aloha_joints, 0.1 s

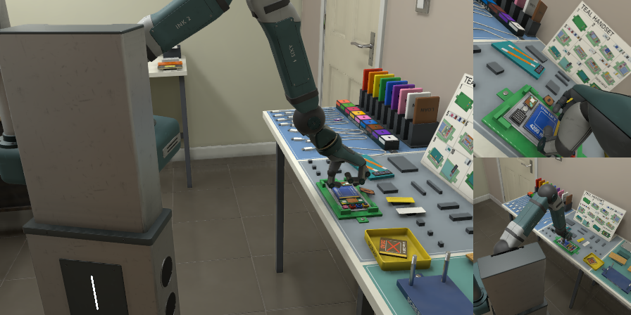R joints 67 48 114 -19 4, 283 -491 28, 4 1 -100, 33 -94 0, 18, tips 17 24 107, 17 70 107, 6 43 74. Torso joints 678. Base. Camera -832 -452 573, 90 20 -38, 21 -98 -3
[1.177, 0.841, 1.983, -0.331, 0.074, 0.19, 0.017, 0.024, 0.107, 0.017, 0.070, 0.107, 0.006, 0.043, 0.074, 0.678, 0.000, 0.000, 0.000]

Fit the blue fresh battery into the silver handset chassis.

[1.173, 0.872, 1.973, -0.355, 0.082, 0.19, 0.017, 0.023, 0.107, 0.016, 0.070, 0.108, 0.006, 0.043, 0.074, 0.678, 0.000, 0.000, 0.000]
